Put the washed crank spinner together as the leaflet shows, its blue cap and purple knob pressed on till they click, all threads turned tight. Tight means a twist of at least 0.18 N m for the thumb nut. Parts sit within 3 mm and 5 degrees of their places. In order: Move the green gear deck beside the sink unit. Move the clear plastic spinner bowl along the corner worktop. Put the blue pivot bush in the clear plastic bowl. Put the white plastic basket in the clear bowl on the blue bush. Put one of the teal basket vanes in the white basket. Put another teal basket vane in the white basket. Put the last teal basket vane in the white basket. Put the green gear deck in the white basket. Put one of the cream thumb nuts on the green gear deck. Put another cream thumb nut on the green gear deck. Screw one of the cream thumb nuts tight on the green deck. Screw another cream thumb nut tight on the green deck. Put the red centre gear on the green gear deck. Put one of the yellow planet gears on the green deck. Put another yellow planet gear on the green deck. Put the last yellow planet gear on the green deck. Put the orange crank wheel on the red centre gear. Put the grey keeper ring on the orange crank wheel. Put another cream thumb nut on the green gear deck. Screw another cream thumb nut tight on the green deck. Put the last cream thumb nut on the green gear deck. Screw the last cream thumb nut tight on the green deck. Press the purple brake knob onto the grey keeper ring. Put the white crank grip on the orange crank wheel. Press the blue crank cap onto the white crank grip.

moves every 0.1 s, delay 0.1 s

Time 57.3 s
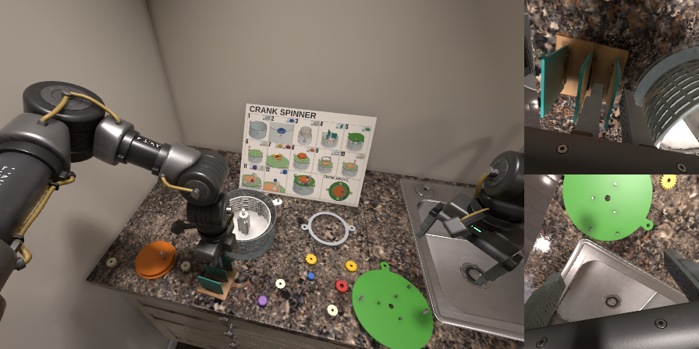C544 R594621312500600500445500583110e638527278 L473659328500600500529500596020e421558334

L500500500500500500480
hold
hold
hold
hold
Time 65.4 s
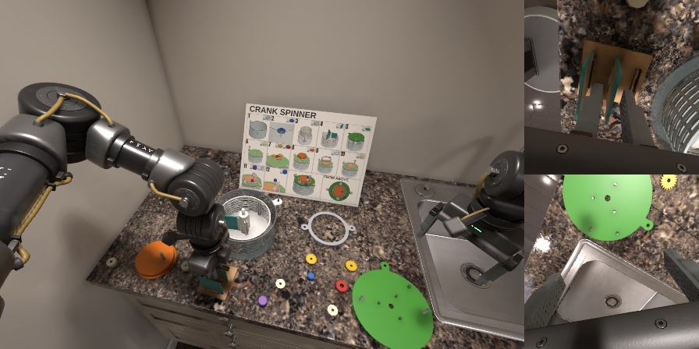C544 R594621312500600500445500583110e638527278 L470658320500600500529500596021e420558334

hold
L499499499500500500479
hold
L500500500
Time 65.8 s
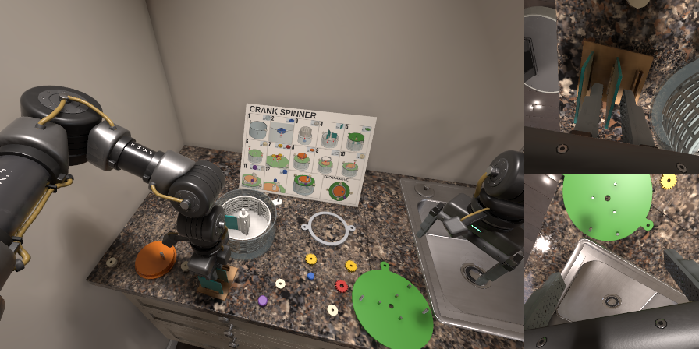C544 R594621312500600500445500583110e638527278 L470659320500600500529500596021e419559334

hold
hold
hold
hold
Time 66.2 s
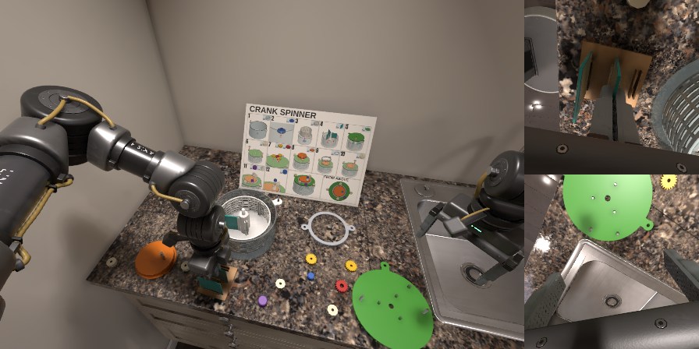C544 R594621312500600500445500583110e638527278 L470659320500600500529500596002e420559334

hold
L500486500e501486500
L500470500e500473499
L501451500e497458497
L501440501500503500500e495451493
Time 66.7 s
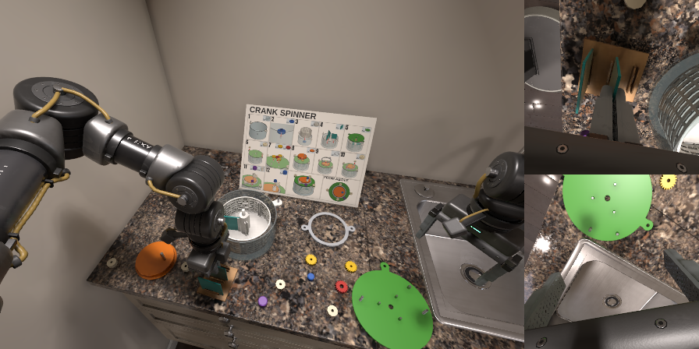C544 R594622312500600500445500583110e638527278 L470653320500600500529500596002e420554333

L505437511500514500500e494449491
L510441521500526500500e499452489
L516453533500538501500
L520466540500546501500
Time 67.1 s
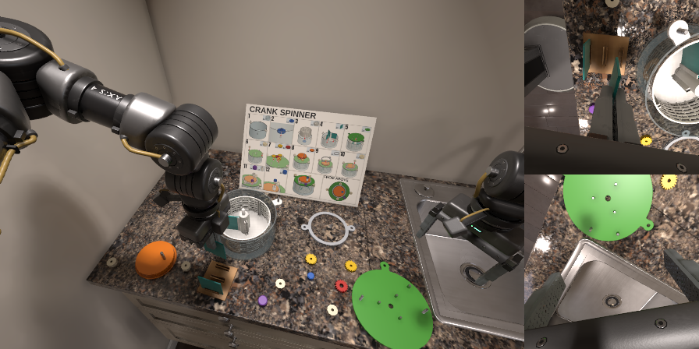C544 R594621312500600500445500583110e638527279 L472628325500600500547500588002e418533330

L522478542499550500500
L522486543500551500500e524487499
L521492543501552499500e529489499
L521494542501552499500
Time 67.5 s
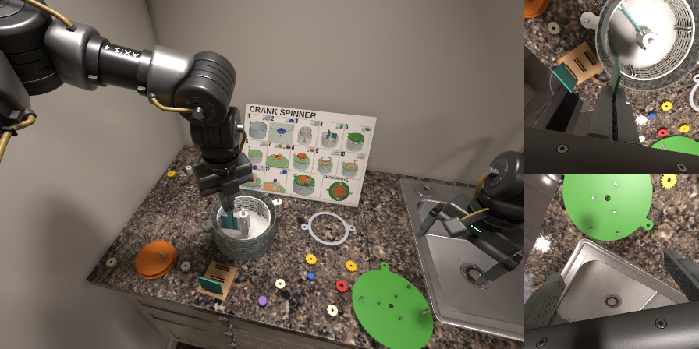C544 R594621312500600500445500583110e638527278 L481617342500600499593501537002e426525329

L521497541501551500500
L520503540501549500500
L517521534501541500500
L512538525501530500500
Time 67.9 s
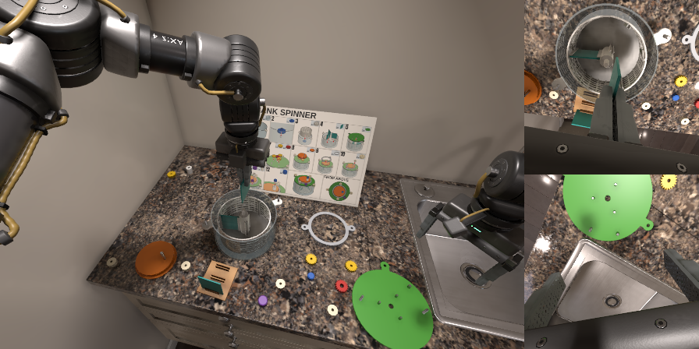C544 R594621312500600500445500583110e638527279 L490616360500600499594500465002e441523329

L506543513501516500500
L501538504
L499522500500501499500
L498508499
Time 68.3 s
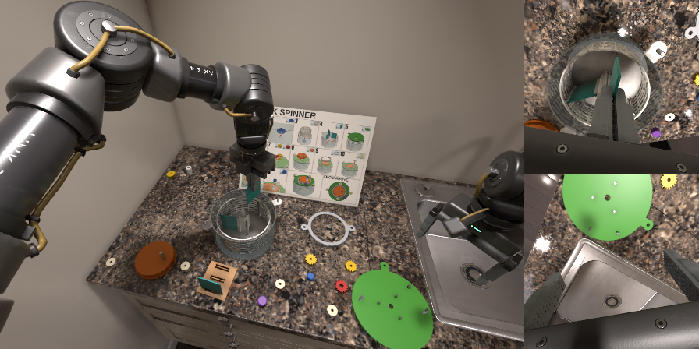C544 R594621312500600500445500583110e638527278 L493631366500600500580500440002e449534331

hold
hold
hold
hold
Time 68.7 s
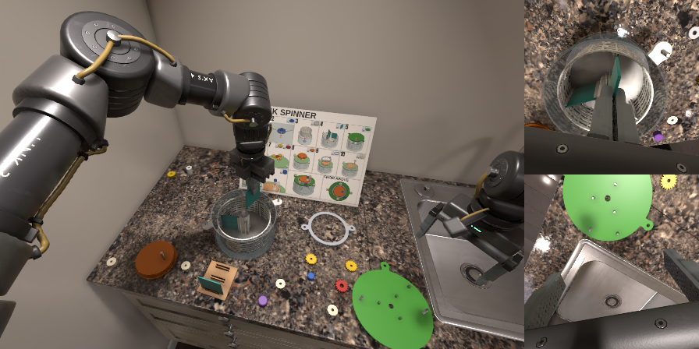C544 R594621312500600500445500583110e638527278 L493633366500600500580500440002e448535332

L500503500
L501506500
L501507500
L500507500
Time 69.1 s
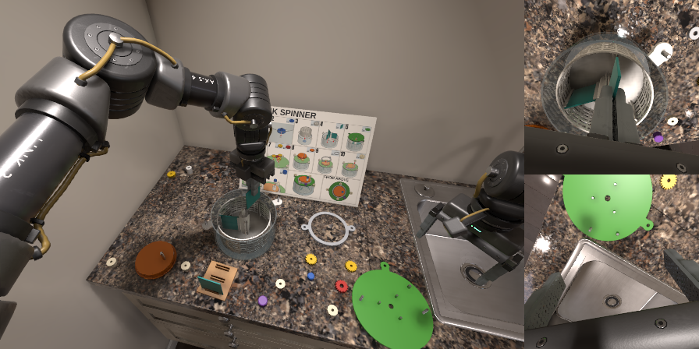C544 R594621312500600500445500583110e638527278 L493635366500600500580500440002e449536332

L499507499
L499507499
L499507499
L500507500
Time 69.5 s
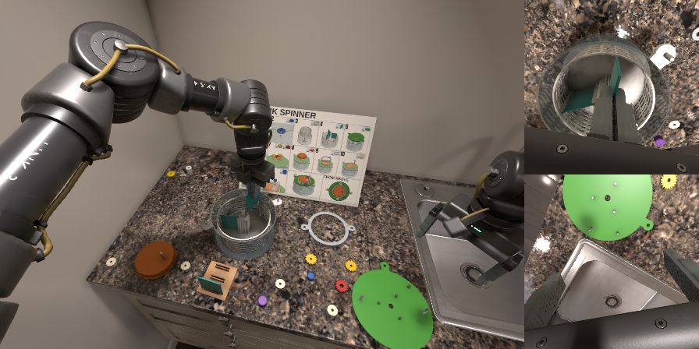C544 R594621312500600500445500583110e638527278 L493638366500600500580500440002e449538332

L500507500
L500507500
hold
hold
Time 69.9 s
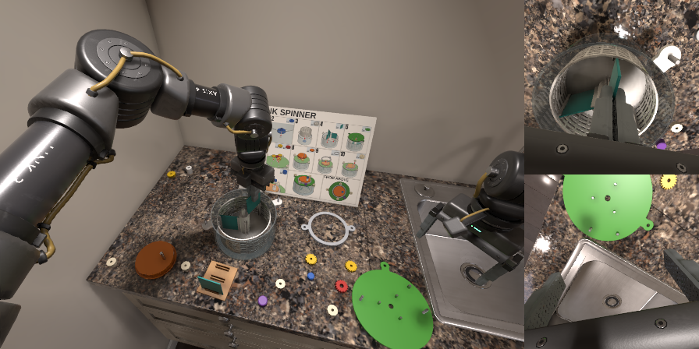C544 R594621312500600500445500583110e638527278 L493641366500600500580500440002e449541333

hold
hold
L500500500
L500506500
L500517500e500519503
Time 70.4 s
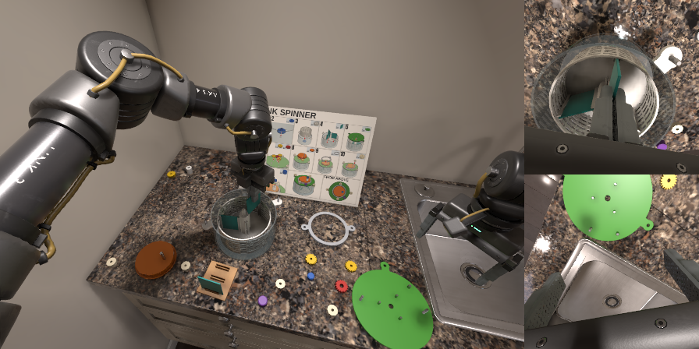C544 R594621312500600500445500583110e638527278 L493641366500600500580500440002e449541333

L500527499e499528504
L500531500501501500500e503527502
L500528500e505521500
L500520499
